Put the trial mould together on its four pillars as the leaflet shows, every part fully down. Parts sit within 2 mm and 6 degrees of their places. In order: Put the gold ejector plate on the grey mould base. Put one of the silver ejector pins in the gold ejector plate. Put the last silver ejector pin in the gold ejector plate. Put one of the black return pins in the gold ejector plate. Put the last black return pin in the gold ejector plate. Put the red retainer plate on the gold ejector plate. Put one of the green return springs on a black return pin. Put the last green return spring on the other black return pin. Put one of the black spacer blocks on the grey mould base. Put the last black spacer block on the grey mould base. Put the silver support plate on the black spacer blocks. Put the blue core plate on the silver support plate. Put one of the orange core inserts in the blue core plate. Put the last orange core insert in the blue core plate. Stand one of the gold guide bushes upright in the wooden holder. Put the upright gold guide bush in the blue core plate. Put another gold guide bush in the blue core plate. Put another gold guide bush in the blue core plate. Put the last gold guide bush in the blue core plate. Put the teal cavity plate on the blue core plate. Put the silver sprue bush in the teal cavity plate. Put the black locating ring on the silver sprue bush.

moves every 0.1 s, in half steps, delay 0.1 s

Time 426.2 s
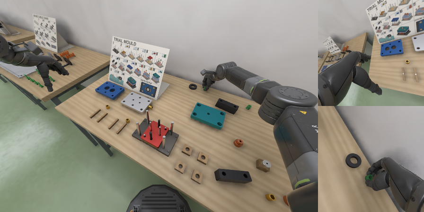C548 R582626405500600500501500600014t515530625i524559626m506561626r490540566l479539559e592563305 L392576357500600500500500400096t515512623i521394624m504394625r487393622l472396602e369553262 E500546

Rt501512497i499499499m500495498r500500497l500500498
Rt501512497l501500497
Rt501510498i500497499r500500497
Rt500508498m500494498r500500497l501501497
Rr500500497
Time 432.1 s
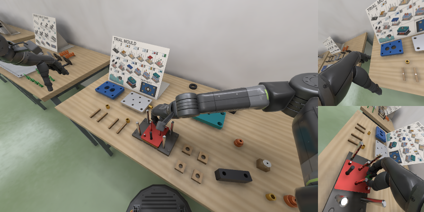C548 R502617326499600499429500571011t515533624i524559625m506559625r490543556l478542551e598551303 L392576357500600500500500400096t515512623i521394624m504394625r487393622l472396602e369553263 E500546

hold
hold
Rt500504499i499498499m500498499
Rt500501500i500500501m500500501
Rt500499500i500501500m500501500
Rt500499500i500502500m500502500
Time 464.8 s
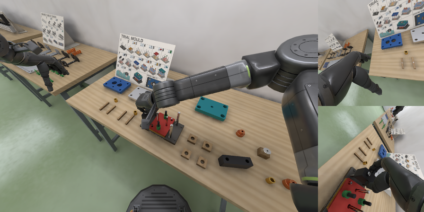C548 R490606336514595526414499551026t514526624i523566626m506567625r490542556l478542551e579533308 L393576357500600500500500400096t515512623i521394624m504394625r487393622l472396602e370553262 E500546

R502542498e490532508
R502542496e490534508
R502528498e492526506
R502518498e494514504 Le500494498
hold
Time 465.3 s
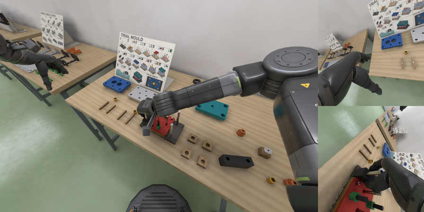C548 R490616336514595526414499551026t514526624i523566626m506567625r490542556l478542551e578539310 L393575357500600500500500400096t515512623i521394624m504394625r487393622l472396602e370553262 E500546

R502498498
hold
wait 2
R502500498t502518495i499490498m500492497
Rt500501500i500500501m500499500
Rt500499500i500501500m500501500
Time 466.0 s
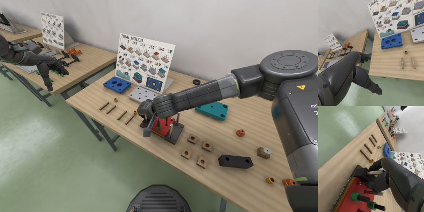C548 R490618336514595526414499551026t514526624i523566626m506567625r490542556l478542551e578541310 L393576357500600500500500400096t515512623i521394624m504394625r487393622l472396602e370553262 E500546

Rt500499500i500502500m500502500
Rt500499499i500502499m500502499
Rt500498500i500502500m500503500
Rt501492500i500507500m500508500r500500503l500499501
Rt501494500i500506499m500506500r500499504l501498505
Rt501497500i500504499m500503500r501497505l500499504
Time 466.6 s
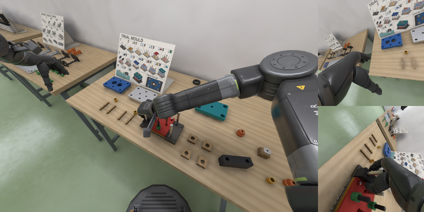C548 R490618336514595526414499551034t514522624i523570626m506571625r490542556l478542551e578541310 L393576357500600500500500400096t515512623i521394624m504394625r487393622l472396602e370553262 E500546

Rr500499505l500499503
Rt500501500r500500504l500500502
Rr500501503
Rr500500502l500500502
Rr500500502
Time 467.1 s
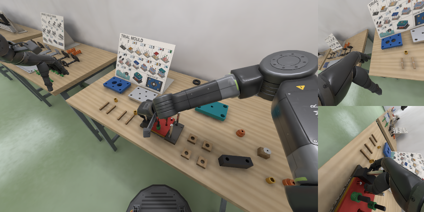C548 R490618336514595526414499551043t515518624i523575625m506576625r490540564l478540557e578541310 L393576357500600500500500400096t515512623i521394624m504394625r487393622l472396602e370553262 E500546

Rl500500502
R502496498
R502488498l501500501
R502476498
R502452498l501499501
R504428498
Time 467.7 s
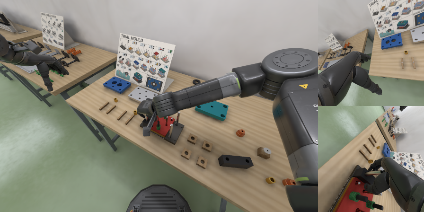C548 R490615336514595526414499551043t515518624i523575625m506576625r490540566l479540559e578540310 L393576357500600500500500400096t515512623i521394624m504394625r487393622l472396602e370553262 E500546

R516406499500504502500e515436479
R534400502498508502500e533428468
R562410507498514504500
R587434510496520504500
R605458511496524506500
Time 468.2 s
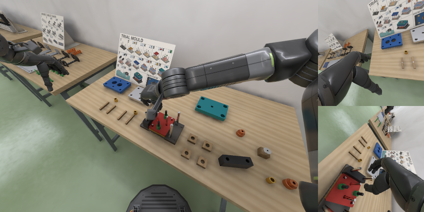C548 R498594338514596525418498557043t515518624i523575625m506576625r490540566l479539560e586526304 L393576357500600500500500400096t515512623i521394624m504394625r487393622l472396602e370553263 E500546

R613476513496526506500e586498448
R615486513496528508500e582504444
R615486515496528506500
R615486513494528506500
R615486513494528506500
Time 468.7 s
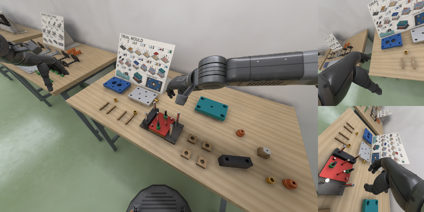C548 R525589342513597518433495574043t515518624i523575625m506576625r490540566l479539560e607526292 L392576357500600500500500400096t515512623i521394624m504394625r487393622l472396602e369553263 E500546

R615488513496528506500e565514433
R619488515496528506500
R617486515496526506500
R617486515496526508500
R615486513496528508500
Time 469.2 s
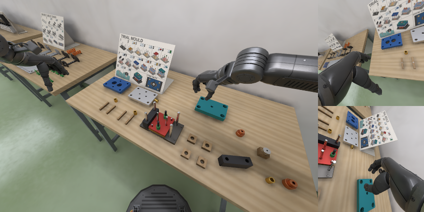C548 R550587346511599512450495587043t515518624i523575625m506576625r490540566l479539560e623531276 L392576357500600500500500400096t515512623i521394624m504394625r487393622l472396602e369553263 E500546

R617486515496528506500e531516445
R615486515496528506500e526516451
R615486515496528506500e522516455
R617488513494528506500e518516461
R615488513496526506500e515516467
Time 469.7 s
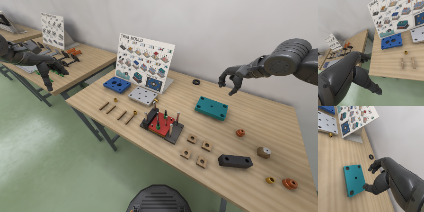C548 R580583351506600506475496597043t515518624i523575625m506576625r490540566l479539560e631536263 L392576357500600500500500400096t515512623i521394624m504394625r487393622l472396602e369553263 E500546

R615486513496526506500e511510473
R611488513496526506500
R597488512496524506500
R581492510498520504500
R554492506498512502500
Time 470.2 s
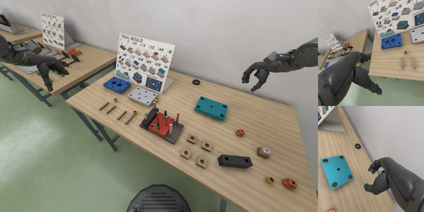C548 R606581355501600501496499600043t515518624i523575625m506576625r490540566l479539560e634539257 L392576357500600500500500400096t515512623i521394624m504394625r487393622l472396602e369553263 E500546

R532494503500508500500
R512496499500504500500
hold
hold
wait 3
R498498500
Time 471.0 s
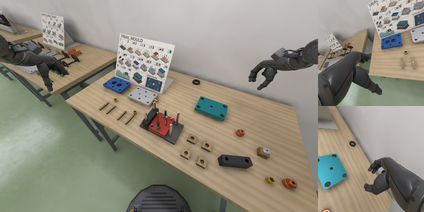C548 R612581356500600500501500600043t515518624i523575625m506576625r490540566l479539560e634540257 L392576357500600500500500400096t515512623i521394624m504394625r487393622l472396602e369553263 E500546

hold
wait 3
Lr500502500
Li501500500m501500500r500520501l501508504
Li502500500r501551487l503537506
Li502500500m502500500r502562457l507561486
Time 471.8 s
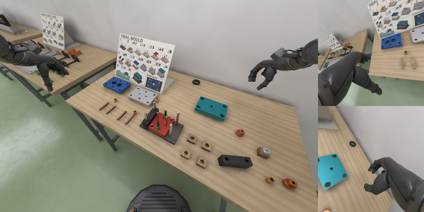C548 R612580357500600501501499600043t515518624i523575625m506576625r490540566l479539560e634540257 L392576357500600500500500400096t515512623i521394624m504394625r487395622l472396602e369553263 E500546

Lr502541448l506553460
Lr502515463l504526456
Lr501501487l500503474
Ll500500492
Lr500499496l501500495 B499500499
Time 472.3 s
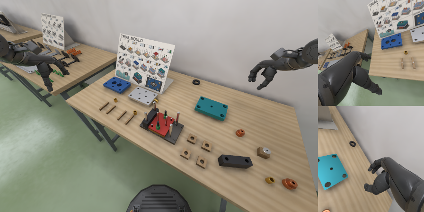C548 R612580357500600501501499600043t515518624i523575625m506576625r490540566l479539560e634540257 L392576357500600500500500400096t515512623i523394624m506394625r490461570l478461565e369553263 E500546

B494499492
Lr500500498l500500498 B484497480
Lr500500499l500500499 B472495465
B461494451
R503496488 B451494439
